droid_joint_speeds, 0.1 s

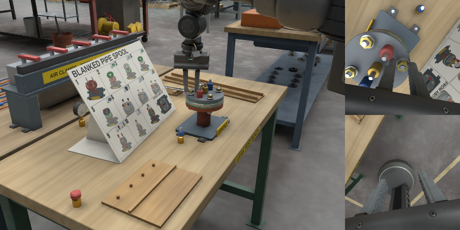R joints 130 48 -121 127 -75 21 0, 426 -329 318, 0 0 -100, -27 -96 0, 57. L joints 96 12 -113 72 -70 12 108, 605 147 151, 0 0 -100, 69 72 0, 23. Torso joints 814. Base. Camera -201 807 541, 73 -53 -42, -59 -81 0

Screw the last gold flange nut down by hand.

[0.05, 0.00, 0.01, -0.02, -0.03, 0.06, -0.02, 0.48, 0.09, -0.01, -0.11, 0.04, 0.08, 0.11, 1.19, 0.79, -0.023, 0.000, 0.000, 0.00]
